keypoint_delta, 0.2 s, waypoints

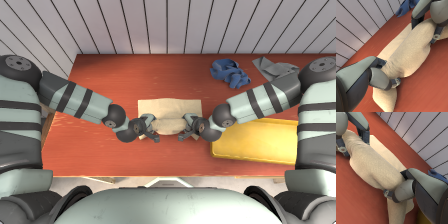R 72 649 266, -21 97 -8, -13 5 99, 18, tips 13 28 103, 18 56 105, 4 61 105, -10 56 102. L -63 649 263, 21 97 -8, -15 -4 -99, 16, tips 13 -27 104, 18 -57 105, 4 -54 105, -10 -59 102. Base. Head 0 62. Camera 1515, 0 88 47, 100 0 0

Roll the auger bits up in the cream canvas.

R500499510498495493502498463t501507498i500493499m500499500r500500500 L501499511498494482496500473t499500500i500501500m500501500r500499500 B500500500 E501499
